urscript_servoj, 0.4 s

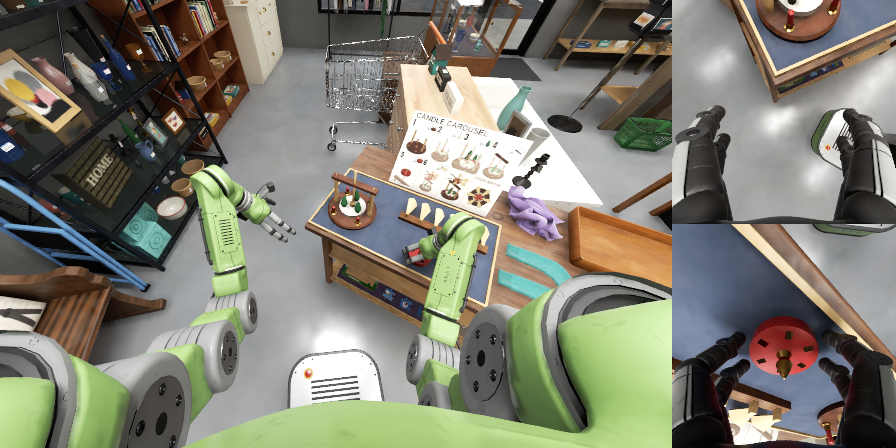R joints 27 -22 44 92 144 126 15, 434 -338 31, 25 3 -97, -11 99 0, 85, tips 18 -51 147, 18 50 147, -18 50 147, -18 -51 147. L joints 7 24 -1 104 143 155 151, 561 142 128, 19 -42 -89, -88 -47 3, 126, tips 18 74 147, 18 -74 147, -18 -74 147, -18 74 147. Torso joints 760. Base. Camera 105 -8 736, 57 -6 -82, -10 -100 0
servoj([0.4718, -0.3927, 0.7669, 1.6043, 2.5071, 2.2005, 0.2546]) # right
rq_move(83) # right
set_thumb([0.018, -0.051, 0.147]) # right
set_index([0.018, 0.050, 0.147]) # right
set_middle([-0.018, 0.050, 0.147]) # right
set_ring([-0.018, -0.051, 0.147]) # right
servoj([0.1148, 0.4242, -0.0131, 1.8193, 2.4912, 2.7057, 2.6439]) # left
rq_move(0) # left
set_thumb([0.018, 0.074, 0.147]) # left
set_index([0.018, -0.074, 0.147]) # left
set_middle([-0.018, -0.074, 0.147]) # left
set_ring([-0.018, 0.074, 0.147]) # left
set_torso([0.760])
set_base([0.000, 0.000, 0.0000])

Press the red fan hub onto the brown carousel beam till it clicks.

servoj([0.4702, -0.3883, 0.7550, 1.6034, 2.5179, 2.1820, 0.2659]) # right
rq_move(99) # right
set_thumb([0.018, -0.046, 0.147]) # right
set_index([0.018, 0.046, 0.147]) # right
set_middle([-0.018, 0.045, 0.147]) # right
set_ring([-0.018, -0.046, 0.147]) # right
set_base([0.000, 0.000, -0.0002])
